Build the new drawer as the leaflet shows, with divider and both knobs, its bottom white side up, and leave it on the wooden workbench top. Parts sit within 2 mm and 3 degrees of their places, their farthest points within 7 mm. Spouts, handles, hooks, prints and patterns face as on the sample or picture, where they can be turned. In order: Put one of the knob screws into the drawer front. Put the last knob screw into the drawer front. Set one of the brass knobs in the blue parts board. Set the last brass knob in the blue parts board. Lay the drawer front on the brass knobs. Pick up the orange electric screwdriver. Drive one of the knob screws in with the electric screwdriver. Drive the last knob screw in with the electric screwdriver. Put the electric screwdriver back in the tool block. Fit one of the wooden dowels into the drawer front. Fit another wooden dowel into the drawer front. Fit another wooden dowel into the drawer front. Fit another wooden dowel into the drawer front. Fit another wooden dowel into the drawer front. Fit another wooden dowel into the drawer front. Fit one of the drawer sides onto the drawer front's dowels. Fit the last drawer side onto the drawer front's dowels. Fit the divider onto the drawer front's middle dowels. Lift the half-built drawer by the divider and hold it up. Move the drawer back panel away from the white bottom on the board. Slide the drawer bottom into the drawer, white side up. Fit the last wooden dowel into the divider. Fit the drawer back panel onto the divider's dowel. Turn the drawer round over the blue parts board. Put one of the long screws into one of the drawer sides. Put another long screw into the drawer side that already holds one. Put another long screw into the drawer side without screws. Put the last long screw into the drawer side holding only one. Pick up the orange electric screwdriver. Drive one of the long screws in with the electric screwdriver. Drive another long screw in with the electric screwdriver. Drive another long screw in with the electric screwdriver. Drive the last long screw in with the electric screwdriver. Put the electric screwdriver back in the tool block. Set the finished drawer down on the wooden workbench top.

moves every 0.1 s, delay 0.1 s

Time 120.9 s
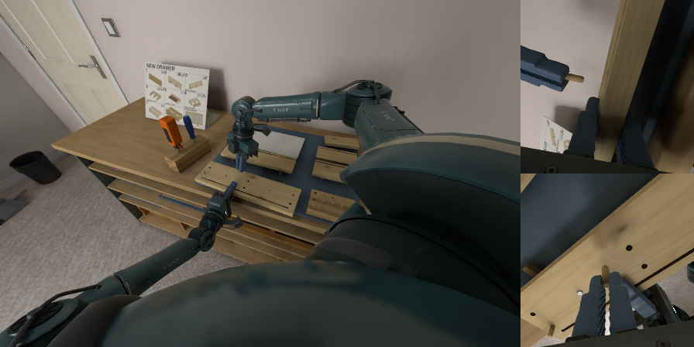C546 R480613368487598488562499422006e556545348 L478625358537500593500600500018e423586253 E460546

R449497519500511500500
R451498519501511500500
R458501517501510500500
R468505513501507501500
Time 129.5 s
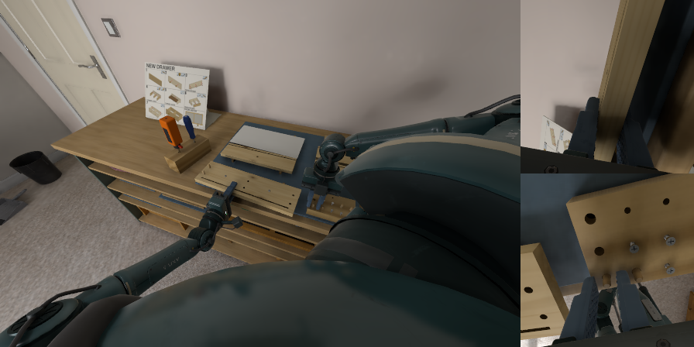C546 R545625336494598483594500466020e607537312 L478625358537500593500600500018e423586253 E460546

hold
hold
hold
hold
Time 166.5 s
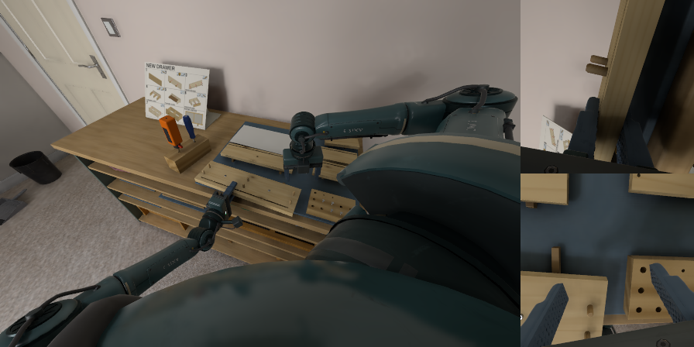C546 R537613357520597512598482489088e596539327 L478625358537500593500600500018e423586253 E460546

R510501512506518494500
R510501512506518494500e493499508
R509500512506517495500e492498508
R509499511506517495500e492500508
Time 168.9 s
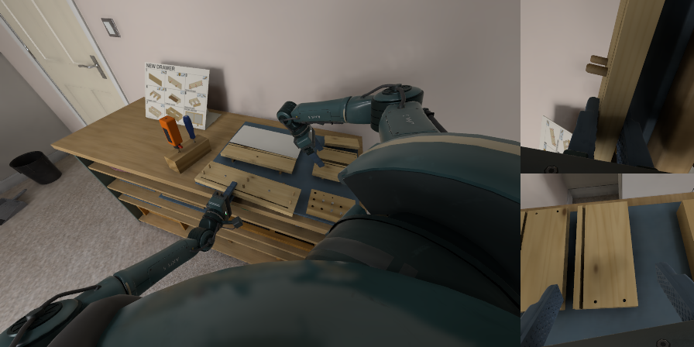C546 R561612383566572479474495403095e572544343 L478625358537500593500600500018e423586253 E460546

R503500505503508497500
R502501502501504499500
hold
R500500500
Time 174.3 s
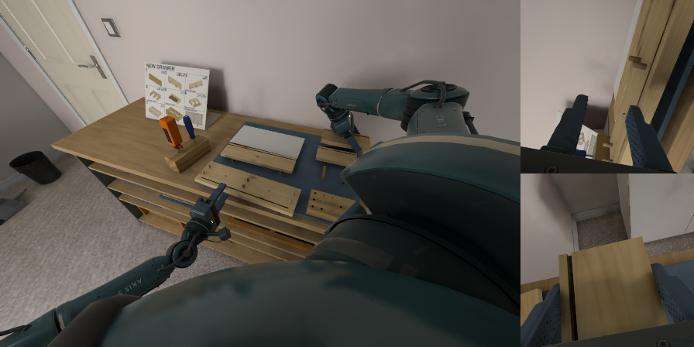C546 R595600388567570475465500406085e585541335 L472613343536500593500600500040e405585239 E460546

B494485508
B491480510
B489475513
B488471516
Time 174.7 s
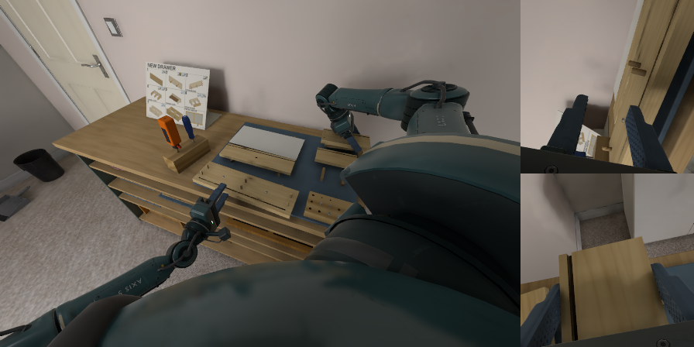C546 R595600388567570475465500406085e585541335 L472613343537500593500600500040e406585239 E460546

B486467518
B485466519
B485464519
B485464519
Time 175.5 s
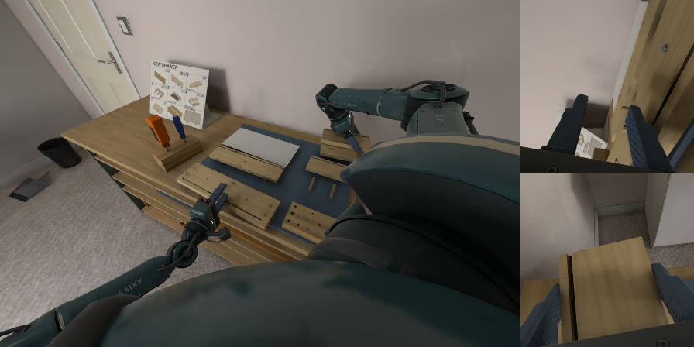C546 R595600388567570475465500406085e585541335 L472613343537500593500600500040e405585239 E460546

B491479512
B493484509
B495489506
hold
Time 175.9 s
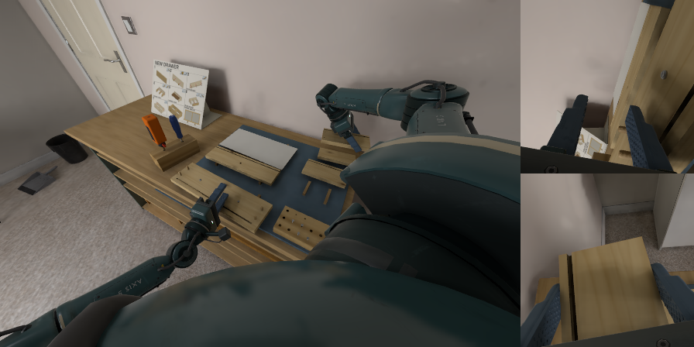C546 R595600388567570475465500406085e585541335 L472613343536500593500600500040e405585239 E460546

hold
hold
hold
hold
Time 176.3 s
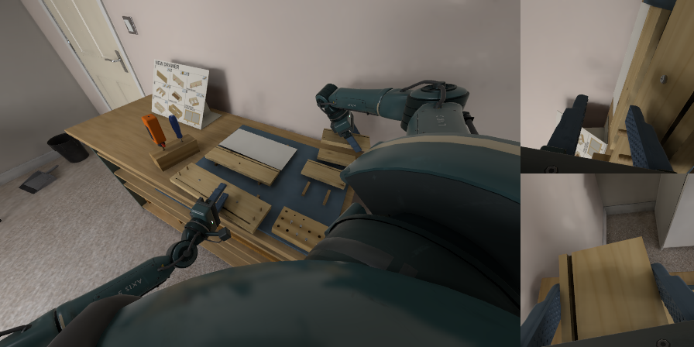C546 R595600388567570475465500406085e585541335 L472613343536500593500600500040e406585239 E460546

R497500498498498501500 L492500498500502500500
R492500494496495502500 L481499495500504500500
R486499491493492504500 L468498492500506500500
R482500488490489505500 L460497490500509499500e472470495
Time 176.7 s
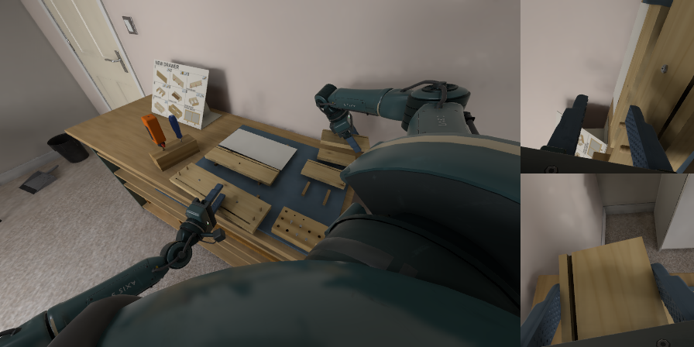C546 R593600387567570475468497405085e586541335 L468613342539501592500600499040e403584238 E460546

R480500487488488506500 L456497489500510499500e472461500
R479500486488487506500 L456497490500510499500e478461502
R479500486488487506500 L465498492500508499500e486471502
R479501485488487506500 L478498494500505499500e493482502
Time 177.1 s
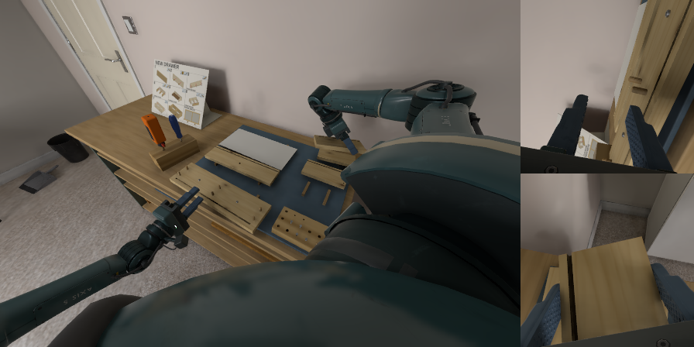C546 R585600382565572475486479403085e587541334 L450612338552500586501600500040e391569236 E460546

R479501486488487506500 L489499497
R479500486488487507500
R479500485488487507500 L500501500
R479500485488487506500
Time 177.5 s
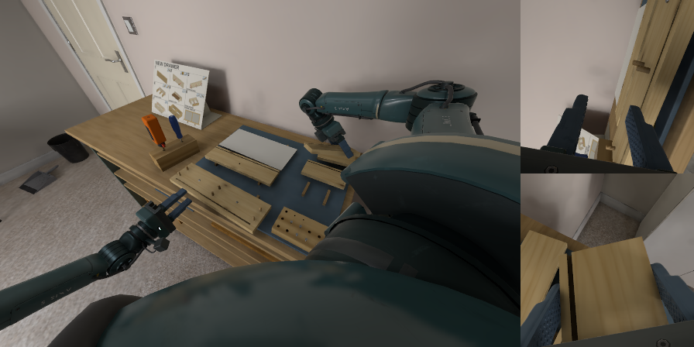C546 R575601376563573475508462408085e587541334 L444612336556500583501600500040e389565237 E460546

R479501485488487506500
R479501486488487506500
R479500486487487506500
R479500486488487506500e494496506
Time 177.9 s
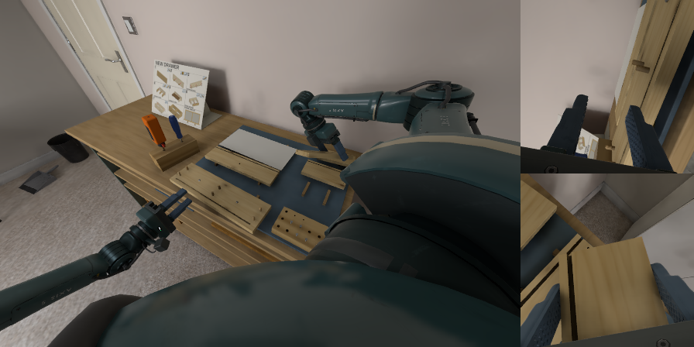C546 R566601370562574474530448420085e586541335 L444612336555500583501600500040e390565237 E460546

R479501485488487506500e493495505
R479500485488487506500e493498505
R479500485488487506500e493499505
R479500486488487506500
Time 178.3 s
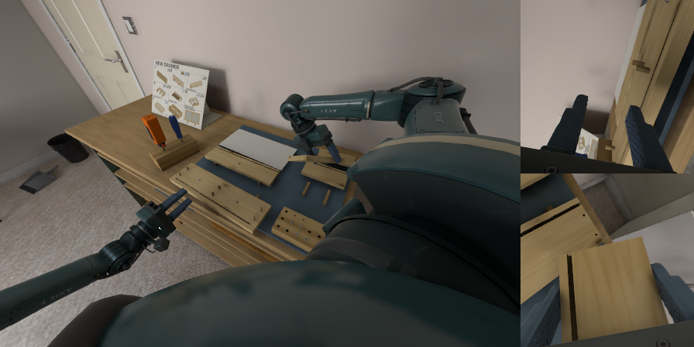C546 R557602364560575473549438438085e583540337 L444612336555500583501600500040e390565237 E460546

R479500486488487506500
R479500486487487506500
R480500485487488506500
R479501485488488506500
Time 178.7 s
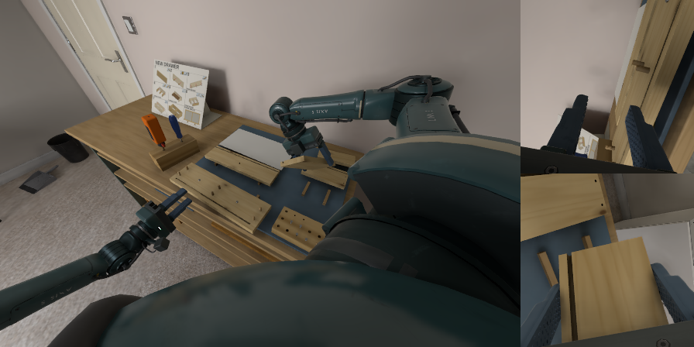C546 R548602358559575471565434462085e579540339 L444612336555500583501600500040e389565237 E460546

R479500486488487507500
R479500486488487507500e487497507
R479500485488487506500e485492508
R479500485488487506500e483491508
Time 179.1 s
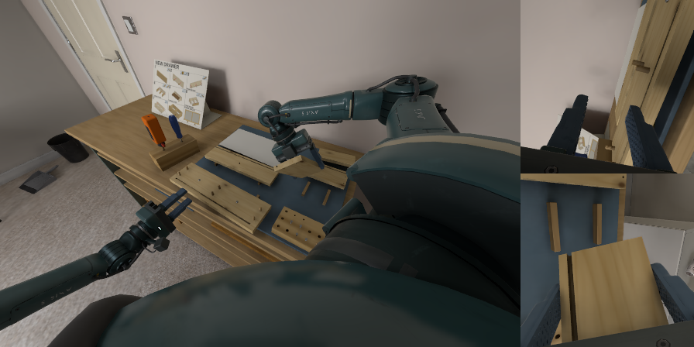C546 R538602351557575468576437487085e574540342 L444612336555500583501600500040e389565237 E460546

R479500486488487506500e483492507 Le500499501
R480501486488487506500e481493507 L500500499500501500500
R480500486488487506500e481494506 L500500500
R479500485488487506500
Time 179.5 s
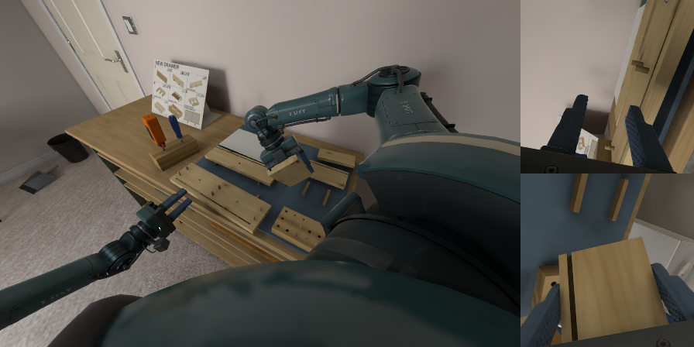C546 R529602345558575466581444514085e566536345 L444612336556500583501600499040e390564237 E460546

R479500485488487506500
R479500486488487507500
R480500486488487506500
R480500485488487506500e478496504
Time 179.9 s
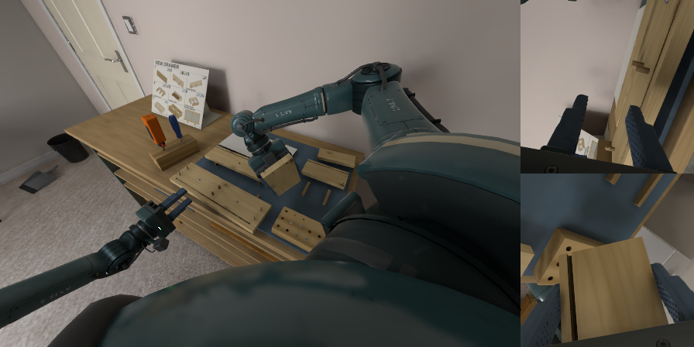C546 R520602339557574464581456540085e559536348 L444612336556500583501600500040e390564237 E460546

R479500485487487506500e477495504
R479499486488488506500e478500503
R480500486488488506500e480504502
R480500486488487506500
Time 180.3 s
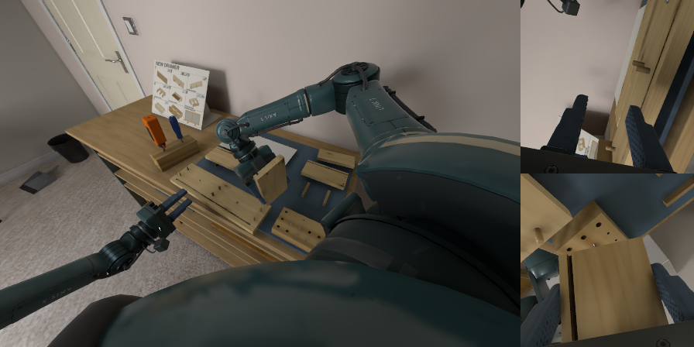C546 R511603333558572462574473562085e549536349 L444612336556499583501600500040e390564238 E460546

R480499486488487506500
R480500486488488506500e478500500
R484504488490490505500e480498500
R488508492493492504500e483500499
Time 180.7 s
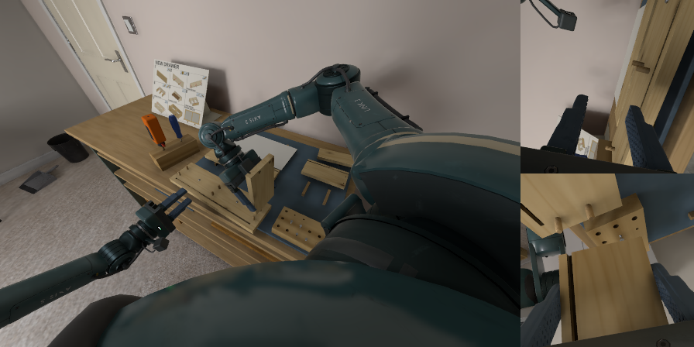C546 R502602326559570460562492578085e540537350 L444612336556500583501600500040e389564237 E460546

R493513495496496503500
R498515499499499501500
R500510500
R500504500
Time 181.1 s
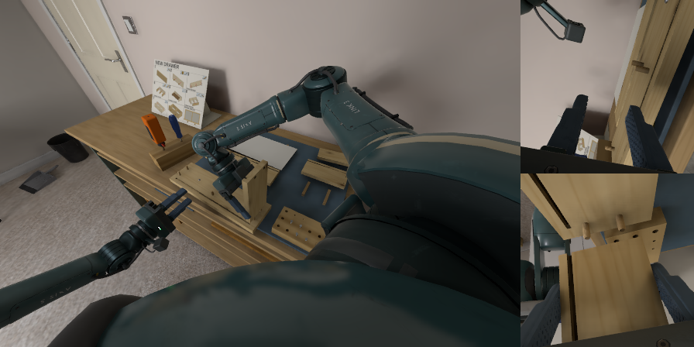C546 R499607324559570460556500583085e535538350 L444612336556500583501600500040e390564237 E460546

hold
hold
L500508501
L501518502500499500500
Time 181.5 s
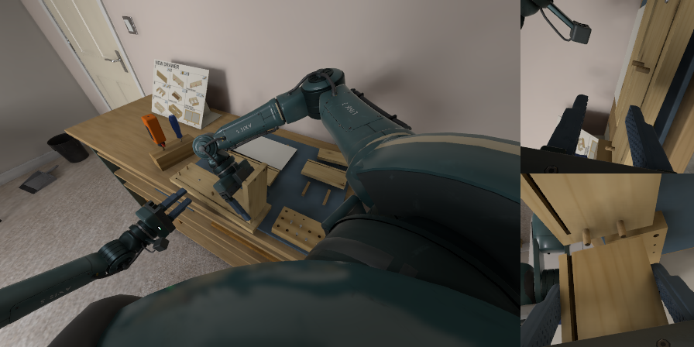C546 R499608324559570460556499583085e535539350 L444612336556500583501600500040e389564237 E460546

L501526503
L502528505
L505524508
L508518512
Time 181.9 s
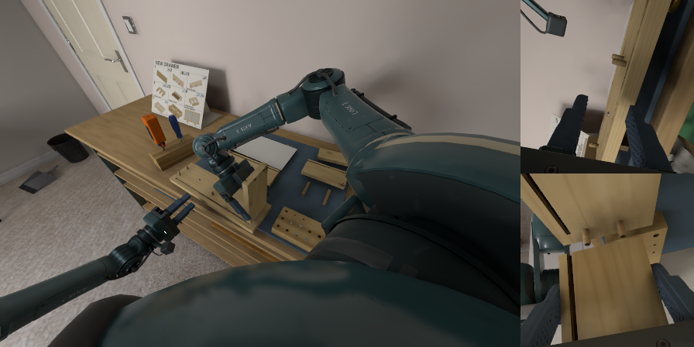C546 R499608324559570460556499583085e535539350 L444621338556499583501600500040e394570240 E460546

L509509516
L511503517
L511500517
L511500517
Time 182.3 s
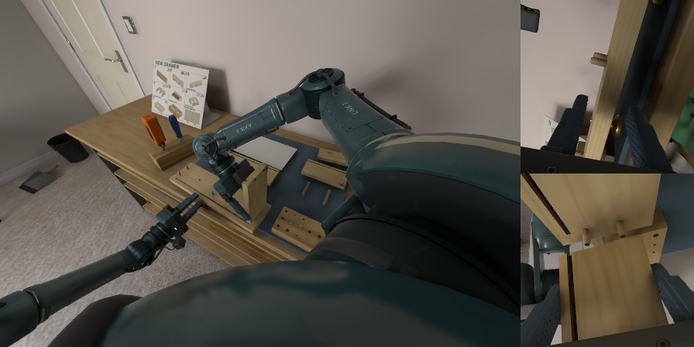C546 R499608324559570460556499583085e535539350 L449626344556499583501600500040e402574246 E460546

L510500516
L509500514
L506500508
hold
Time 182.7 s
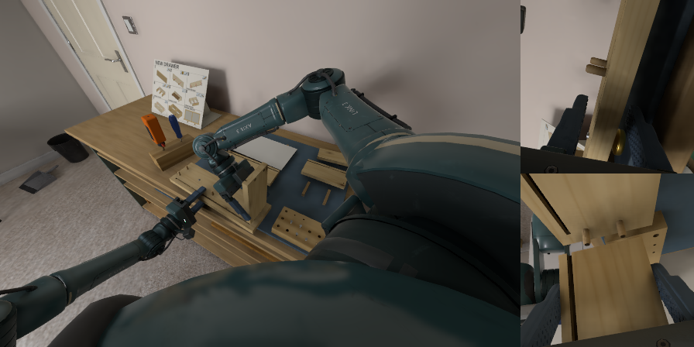C546 R499608324559570460556499583085e535539350 L453626351556499583501600500040e408575251 E460546

L499500500
hold
L499500500500500500460
L500500500
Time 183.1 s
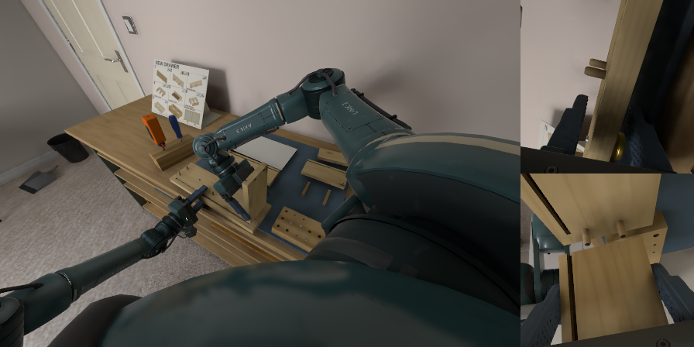C546 R499608324559570460556499583085e535539350 L454626352556499583501600500040e409576252 E460546

hold
hold
hold
hold
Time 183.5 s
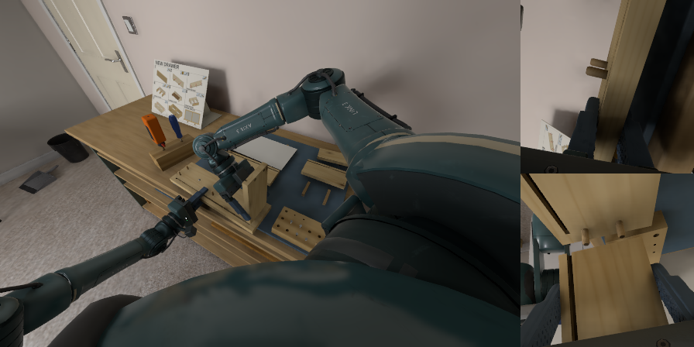C546 R499608324559570460556499583085e535539350 L454626352556499583501600500018e409575252 E460546

hold
hold
hold
hold
R498503500
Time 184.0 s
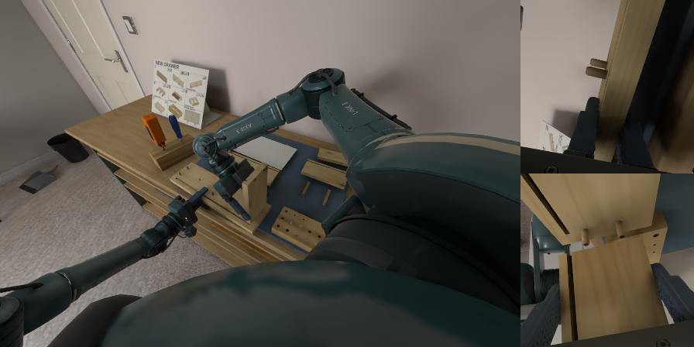C546 R499608324559570460556499583085e535539350 L454626352556499583501600500018e409575252 E460546

R497506501501500499500
R497507501
R499506500
R500506500
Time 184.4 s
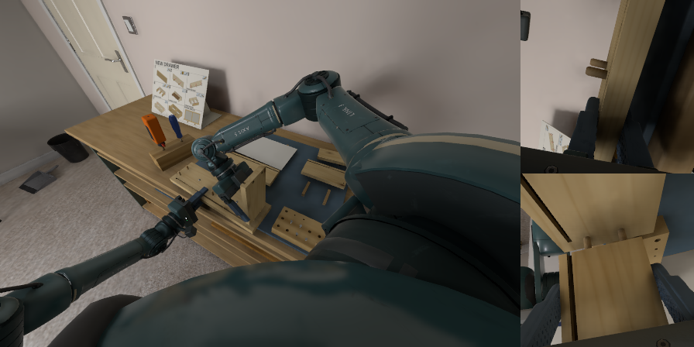C546 R498611324560570461556498583085e533540350 L454626352556499583501600500018e409575252 E460546

R500508500
R500510500
R500511500
R500512500
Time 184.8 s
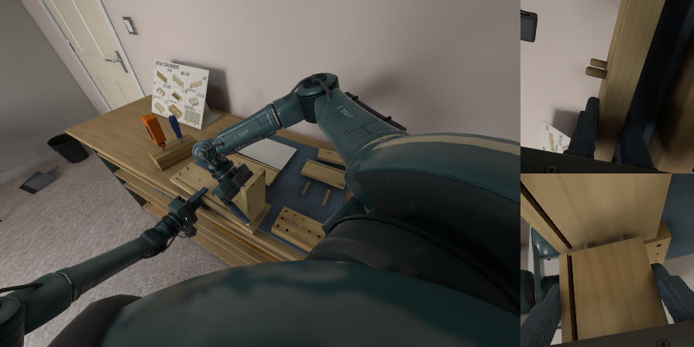C546 R498613325560570462556498583085e532541350 L453626352556499583501600500018e409576252 E460546

R500514500
R500516500
R500517501
L500502500499500499500
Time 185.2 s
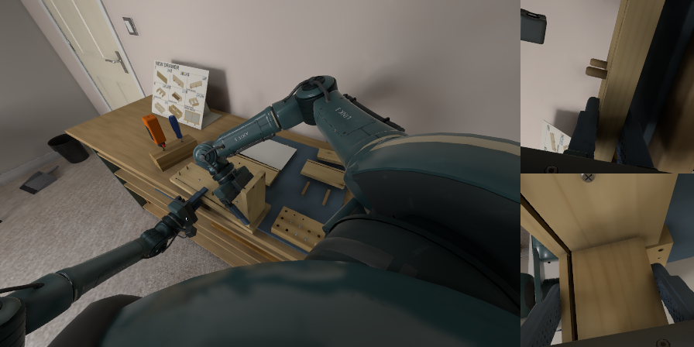C546 R498615325560571462556497583085e532542350 L453626352555499583500600501018e409576252 E460546

hold
R499513501
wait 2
R499510501
R499506501498500500500
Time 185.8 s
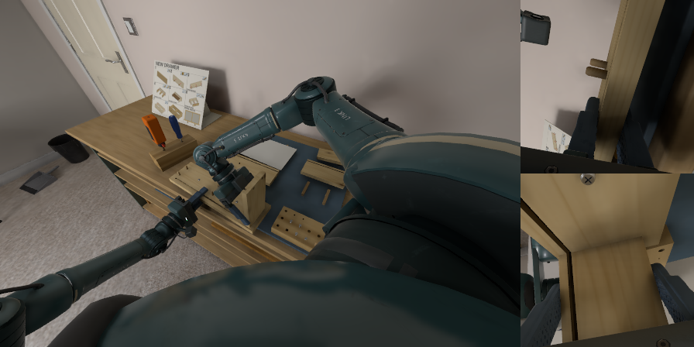C546 R498615325560570462556497583085e531543350 L453625352555498583500600502018e409576252 E460546

R499502501
R500500500498501500515
R500500500
R500499500
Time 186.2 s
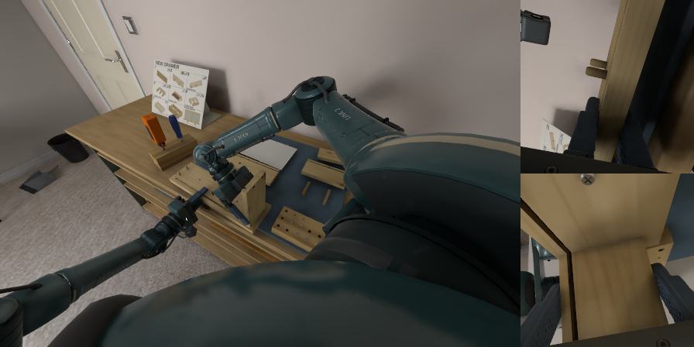C546 R498615324560569460557498582090e532543349 L453625352555499583501600501018e409576251 E460546

R500499500500500500500
hold
hold
R499499501
R495493504
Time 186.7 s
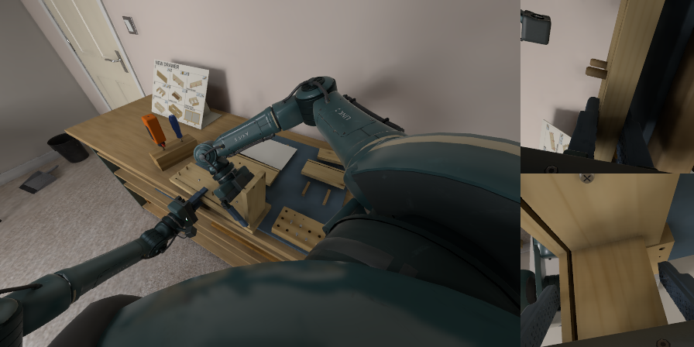C546 R498614324560569459557499582100e532543349 L453626352555499583501600501018e409576251 E460546

R490485507
R484474511
R483466516501499501495e491479499
R494468526504499506500e507471500
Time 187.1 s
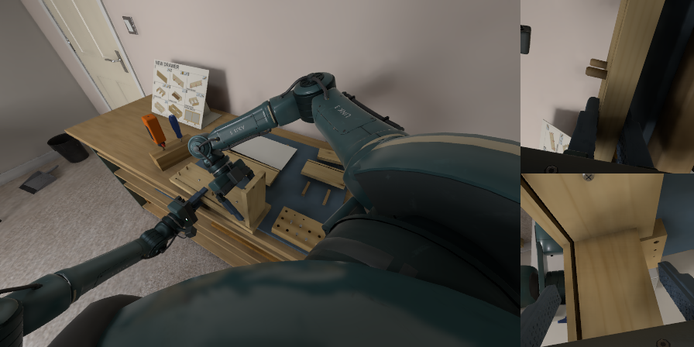C546 R494608327560569459557499582100e530540349 L453626352555499583501600501018e409576251 E460546

R510476535507499511500
R521483539508499514500
R525487540509499516500 L501501501
R527491538510499516500
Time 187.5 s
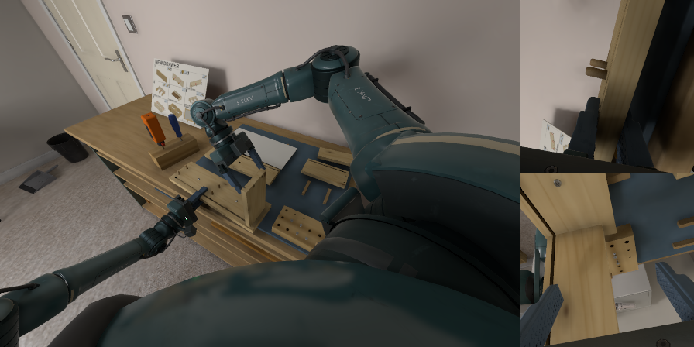C546 R496595341550580467556499583095e540529349 L453625351555499583501600501018e408575251 E460546

R528492536510499516500
R530495531510499516500
R532499526510499516500e557504482
R534503521510499516500e556508477
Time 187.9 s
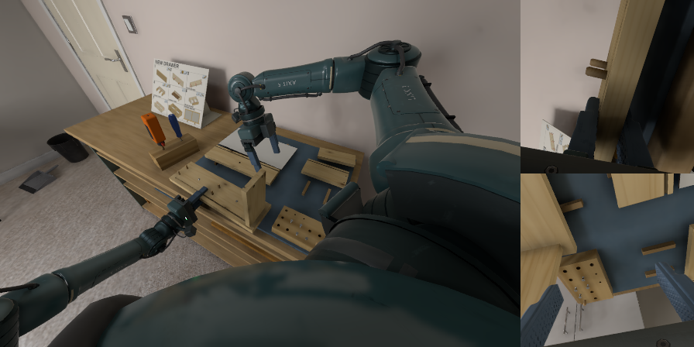C546 R509592356529594481555500584095e564528345 L454625352555499583501600501018e408575251 E460546

R536507516510499516500
R539511511509499516500
R541513508509499516500
R542515505510499516500
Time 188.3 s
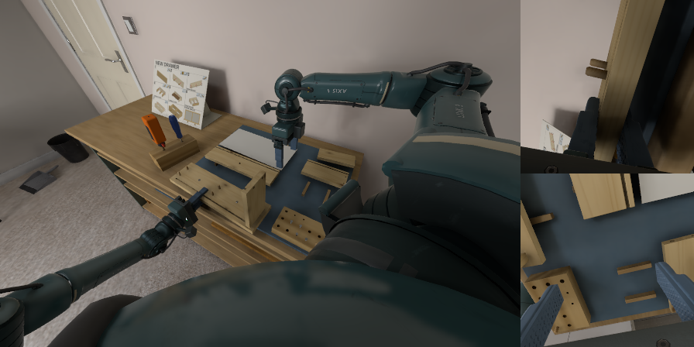C546 R525595363505600495553501585095e589535332 L454626352555499583501600501018e409576252 E460546

R543515504510500516500
R543515505510500516500e537523440
R543514506510499516500e528525440
R542513506510499516500
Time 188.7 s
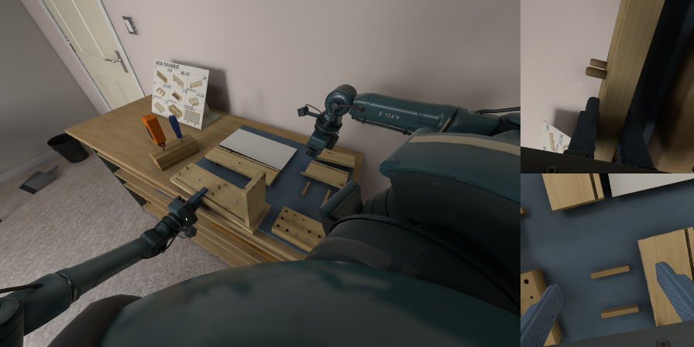C546 R544602365481598510552501585095e609544308 L453626352555499583501600501018e409576252 E460546

R542513506509499516500
R542512507509499515500e507521455
R542510507510499515500e501526462
R541510507510499515500e497527470
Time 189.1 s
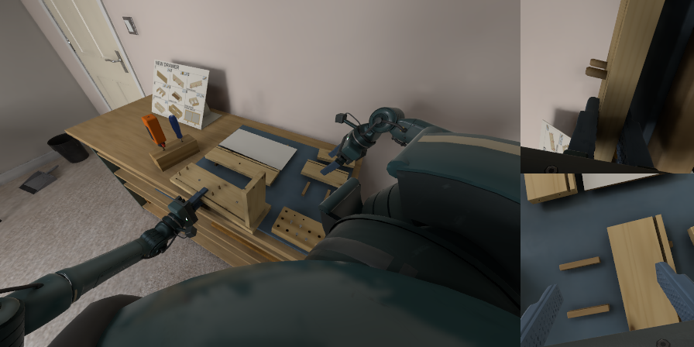C546 R562607367459588523550501586095e615554286 L454626352555499583501600501018e409576252 E460546

R538509507509499514500e494525480
R530507505507499511500e494520489
R520505503505499507500
R510503502502500503500
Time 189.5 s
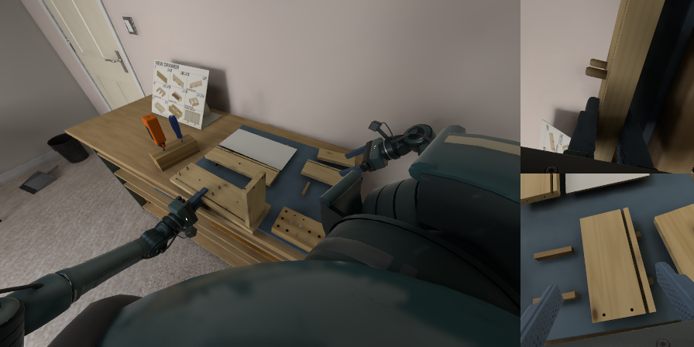C546 R578611369441574533549500587095e613565276 L453626352555499583501600500018e409576252 E460546

R503501501501500501500
hold
hold
R493503504
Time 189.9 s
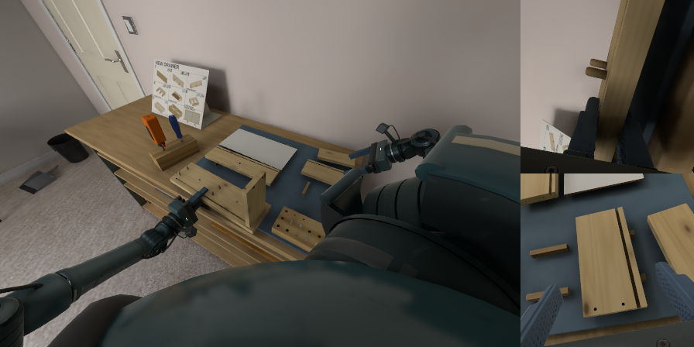C546 R581612370439571535549499587095e612567276 L454626352555499583501600501018e409576252 E460546

R485506509
R476510513
R470513516499501500500e496504518
R467515518e495505522
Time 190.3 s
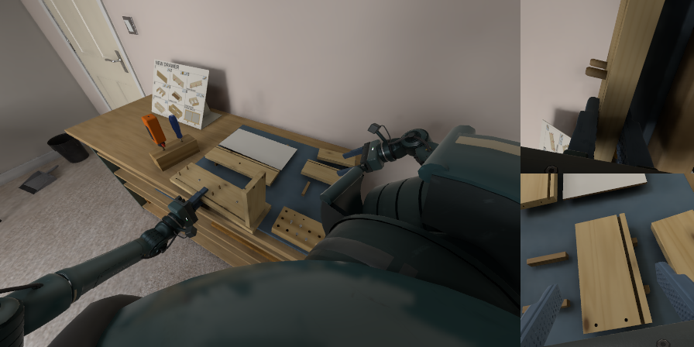C546 R575614373439571535549499587095e612567279 L454626352555499583501600501018e409576252 E460546

R466515518e495503523
R469515516e494502522
R473514514e494501520
R483514510e495502514
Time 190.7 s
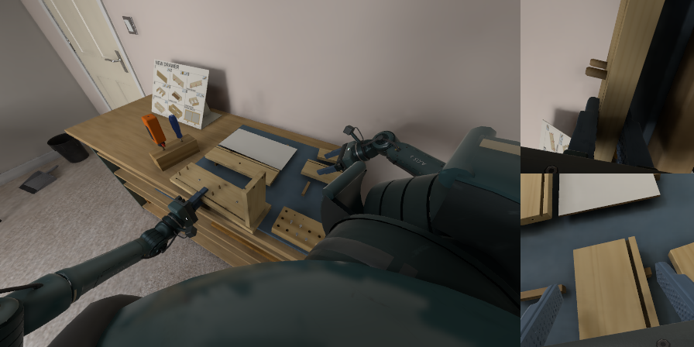C546 R561621380439572535549500587095e610568289 L454626352555499583501600501018e409576252 E460546

R492514505e496504507
R497514502e497505503
R499514501e497506501
R500514500
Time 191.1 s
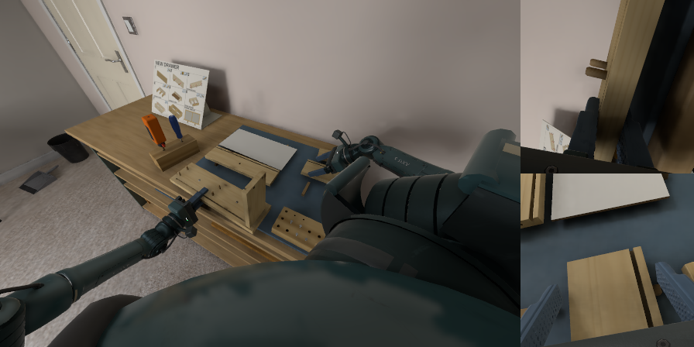C546 R556627383439572535549500587095e608570294 L454626352555499583501600501018e409576252 E460546

R501513500
R500508500
hold
R501506499499501499460
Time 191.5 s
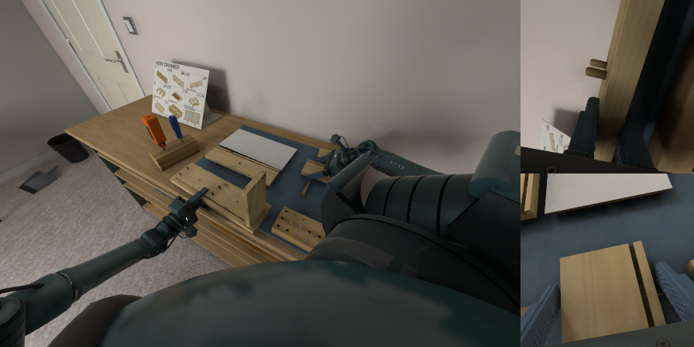C546 R555630384439571536549499587094e607572294 L454626352555499583501600501018e409576252 E460546

R501506498498501499460
R501505497497500500460
R501505496497500500490
R501505497497500500490
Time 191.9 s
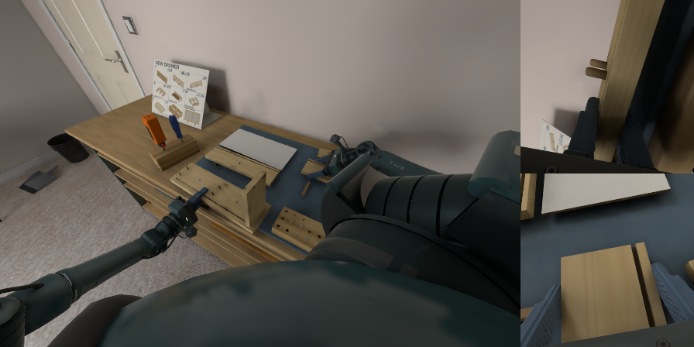C546 R555631384440571537550497587085e607572294 L454626352555499583501600501018e409576252 E460546

R501505497497500500490
hold
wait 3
R501495496
R501484496
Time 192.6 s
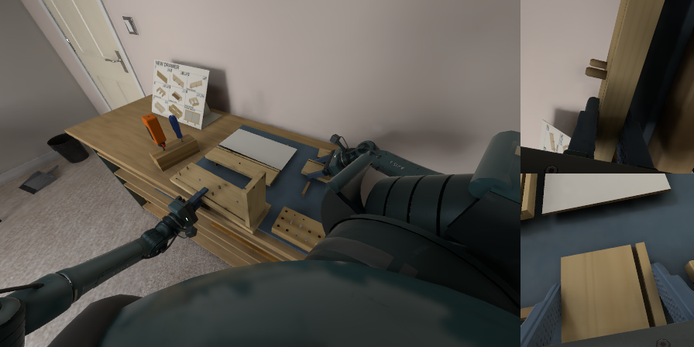C546 R555631384440571536550498587085e607572294 L454626352555499583501600501018e409576252 E460546

R500469499499500499500e507487497
R497460499501498498500e507485498
R491463496502494494500e506482503
R486471494502490489500e505480509
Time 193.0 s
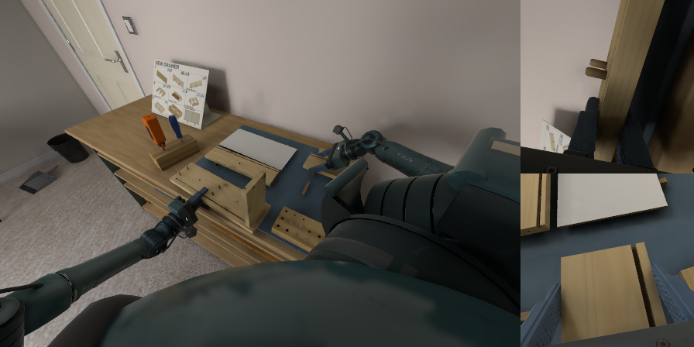C546 R555619383440572535549498587085e609566293 L454626352555499583501600501018e409576252 E460546

R483480493503488487500
R481485493503487486500
R481486493503487486500
R482487493503488486500
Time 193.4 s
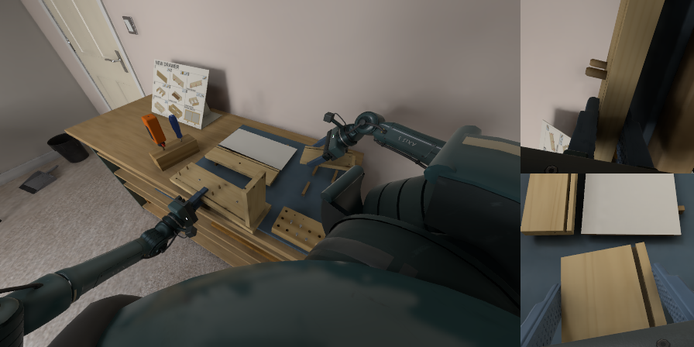C546 R548609380449581529532487594085e611558298 L454626352555499583501600501018e409576252 E460546

R482487493504487486500
R482487494504487486500
R481488494504487487500
R480489494504487488500
